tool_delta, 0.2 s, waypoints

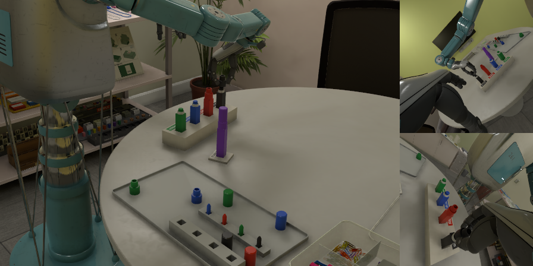R 88 602 1596, -2 100 -1, -99 -2 -11, 20, tips 15 28 124, 21 63 125, 5 63 125. L -97 513 1802, 19 97 -17, -71 26 66, 96, tips 15 12 123, 21 -106 124, 4 -106 125. Base. Camera 747, 1 45 89, 100 -2 0

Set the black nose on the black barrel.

R500502502503498500485t501511497i499493498m499496498 B500500500
